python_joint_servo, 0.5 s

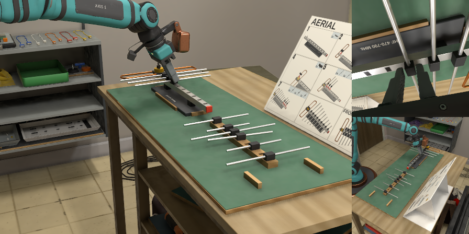R joints -25 8 96 -15 53 34, 770 278 79, 44 -2 -90, 4 100 0, 21. Base. Camera 145 -1099 502, 39 85 -35, 91 -42 -3
arm.servo_j([-0.434, 0.140, 1.676, -0.258, 0.928, 0.591])
arm.gripper.move(0.021)
base.move(0.000, 0.000, 0.000)

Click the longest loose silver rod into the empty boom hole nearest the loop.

arm.servo_j([-0.372, 0.099, 1.660, -0.220, 0.970, 0.502])
